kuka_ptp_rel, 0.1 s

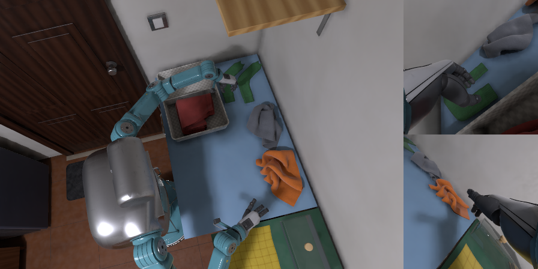R joints 32 59 -22 135 33 -62 40, 520 -242 904, 36 10 -93, 89 24 38, 0, tips 64 96 80, 23 81 105, 5 85 111. L joints 67 49 -32 80 56 -78 8, 640 401 901, -3 0 -100, -100 8 3, 31, tips 14 -24 125, 21 -70 125, 4 -70 125. Torso joints 208. Base. Camera 358 -256 2044, 5 37 -93, 95 -32 -7

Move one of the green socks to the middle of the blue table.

R: PTP_REL {A1 -0.02, A2 0.02, A3 0.01, A4 -0.05, A5 0.03, A6 0.06, A7 -0.02}
L: PTP_REL {A1 0.76, A2 -1.19, A3 -0.71, A4 -2.38, A5 -0.36, A6 0.01, A7 -1.00}
L: GRIP(31.4)
